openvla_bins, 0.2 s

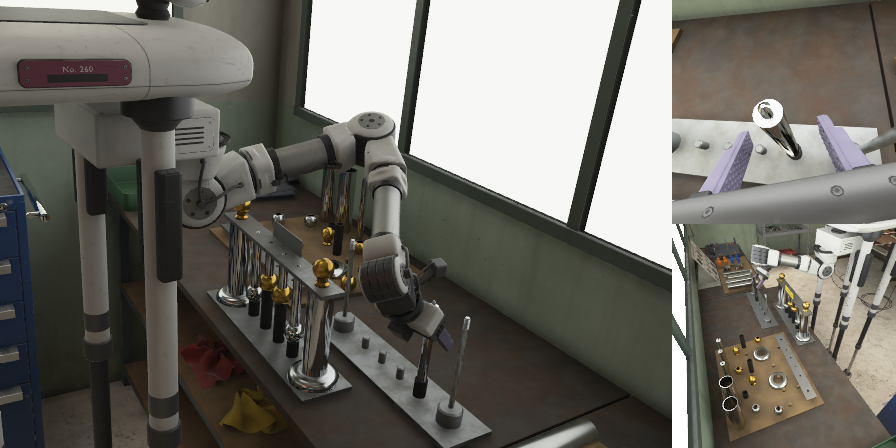R 167 199 1194, 42 51 75, 73 31 -61, 70. Base. Camera 1563, 9 -93 -36

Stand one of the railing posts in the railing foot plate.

132 93 115 128 128 128 161 128 128 128
